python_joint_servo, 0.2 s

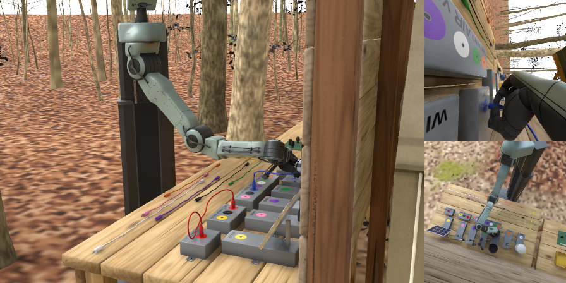R joints -46 40 56 66 -100 -141, 360 597 68, -17 73 -66, -98 -7 18, 0, tips 21 41 128, 25 67 132, 8 54 75, -14 52 68. Torso joints 588. Base. Camera 2086 -21 625, -96 15 -23, 16 99 -2
arm.servo_j([-0.795, 0.693, 0.980, 1.149, -1.739, -2.467])
arm.gripper.move(0.000)
arm.move_thumb(0.021, 0.041, 0.128)
arm.move_index(0.025, 0.067, 0.132)
arm.move_middle(0.008, 0.054, 0.075)
arm.move_ring(-0.014, 0.052, 0.068)
torso.move(0.588)
base.move(0.000, 0.000, 0.000)

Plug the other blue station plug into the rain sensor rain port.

arm.servo_j([-0.796, 0.694, 0.962, 1.145, -1.738, -2.466])
arm.move_thumb(0.026, 0.065, 0.114)
arm.move_index(0.030, 0.044, 0.114)
arm.move_middle(0.009, 0.054, 0.076)
arm.move_ring(-0.014, 0.052, 0.067)
